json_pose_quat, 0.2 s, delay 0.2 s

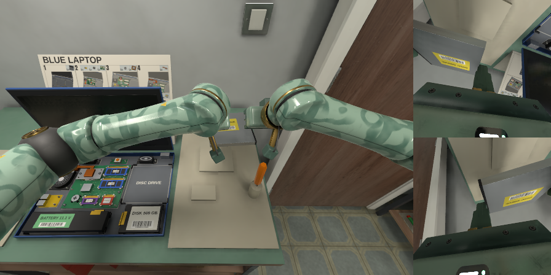R 538 -149 144, 61 8 -79, -6 100 6, 0. L 528 -2 145, 62 -1 -78, -7 100 -6, 0. Base. Head -1 47. Camera 152 -2 508, 68 -1 -74, -1 -100 0
{"right": {"position": [0.538, -0.149, 0.144], "rotation": [0.323, -0.018, 0.945, 0.036], "gripper": 0.000}, "left": {"position": [0.528, -0.002, 0.145], "rotation": [0.329, -0.041, 0.943, -0.018], "gripper": 0.000}, "base": [0.000, 0.000, 0.000], "head": [-0.014, 0.825]}

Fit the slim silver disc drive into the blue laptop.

{"right": {"position": [0.477, -0.088, 0.145], "rotation": [0.322, 0.000, 0.946, 0.038]}, "left": {"position": [0.474, 0.053, 0.146], "rotation": [0.326, -0.022, 0.945, -0.029]}, "head": [-0.016, 0.826]}
